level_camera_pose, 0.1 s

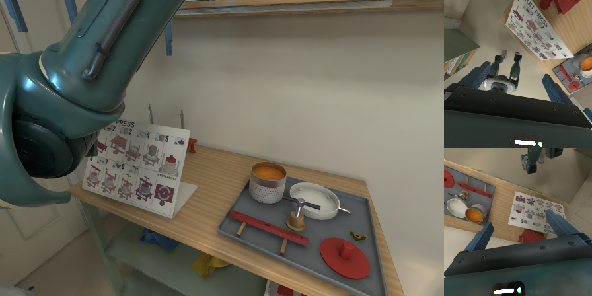R -175 11 482, 0 100 0, -99 0 -13, 110. L -422 -31 573, 0 100 0, 99 0 13, 110. Base. Camera 522, 1 45 89, 100 -2 0
R456503371500600500401500487110 L394492393500600500599500513110 B500500500

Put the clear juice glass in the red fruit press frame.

B510475570
